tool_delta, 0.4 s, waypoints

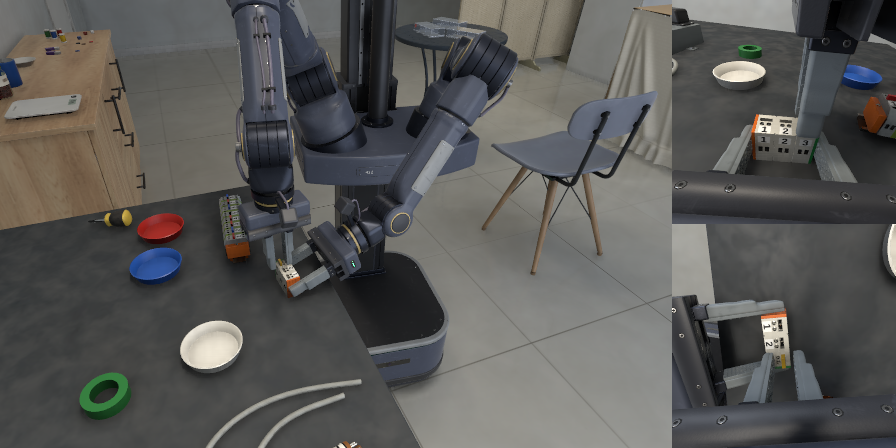R -102 516 629, 0 100 0, -89 0 -46, 20. L -86 547 616, -84 32 -44, -46 0 89, 60. Camera 568, 0 57 82, 100 0 0

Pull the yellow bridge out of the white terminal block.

R500500500500500500480 L495500501500499500490
